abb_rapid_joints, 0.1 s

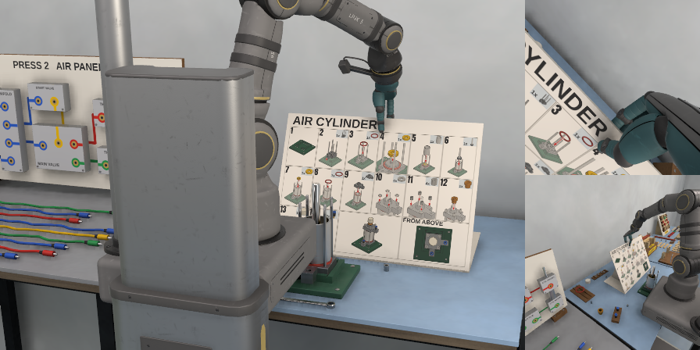R joints 32 9 5 105 17 43 -37, 461 -159 1057, -17 0 -99, 99 -1 -17, 0, tips 13 33 103, 18 42 104, 3 42 105. Torso joints 583. Base. Camera -1120 -491 1414, 90 34 -27, 35 -94 -2
MoveAbsJ [32.1,8.9,4.8,105.3,16.9,42.6,-37.1], vmax, fine, tool0;
g_MoveTo 0.0;
Set_thumb [12.6,32.8,103.2];
Set_index [17.6,42.0,104.0];
Set_middle [3.0,41.9,105.2];
Set_torso [582.7];
Set_base [0.0,0.0,0.0];

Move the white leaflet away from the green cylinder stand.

MoveAbsJ [33.5,3.4,4.1,109.9,18.2,44.3,-39.5], vmax, fine, tool0;
Set_thumb [17.8,65.7,82.9];
Set_index [15.4,21.4,90.8];
Set_middle [5.0,27.2,96.1];
Set_base [0.3,0.1,0.0];
